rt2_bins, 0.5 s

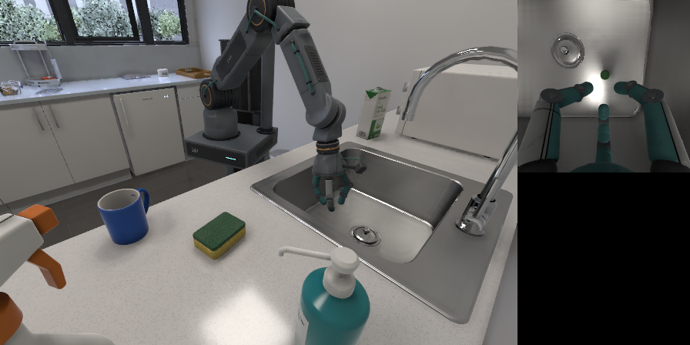R 300 526 132, 10 23 -97, 61 -78 -13, 37, tips 0 -26 147, 23 13 147, -23 13 147. Camera 895 571 542, -79 -37 -49, -43 91 1

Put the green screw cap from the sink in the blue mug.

0 135 137 83 110 137 122 188 128 128 128 128 128 128 128 128 128
